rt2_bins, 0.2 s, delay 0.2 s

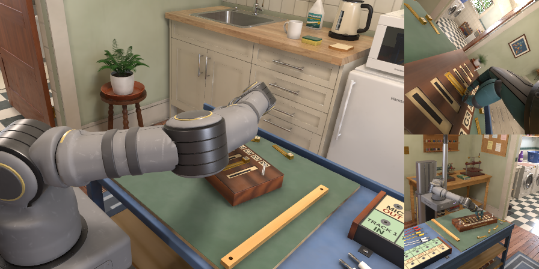R 577 60 72, 17 17 -97, 16 97 20, 4, tips 13 28 104, 13 50 105, 6 38 54. Base. Camera -59 -483 540, 63 60 -49, 71 -70 5

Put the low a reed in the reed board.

0 129 128 127 116 135 123 255 128 128 128 128 128 128 128 128 128 128 128 128
